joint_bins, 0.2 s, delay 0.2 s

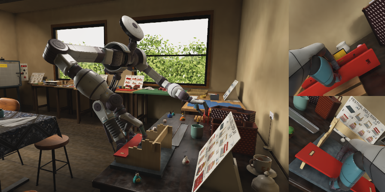R joints 103 108 -122 120 26 -19 54, 400 -588 76, 4 -5 -100, 100 1 4, 62, tips 21 17 153, 29 99 155, 6 99 155. L joints 58 56 -64 109 -10 -49 82, 742 258 78, 45 0 -89, -89 1 -45, 4, tips 21 -44 153, 30 -68 154, 5 -69 154. Torso joints 468. Base. Camera 802 -1536 496, -34 93 -15, 94 34 1

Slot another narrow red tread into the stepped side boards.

128 128 128 128 128 128 128 139 128 128 128 128 129 128 128 129 128 138 134 126 139 141 121 123 0 128 128 128 128 128 128 128 128 128 128 128 128 128
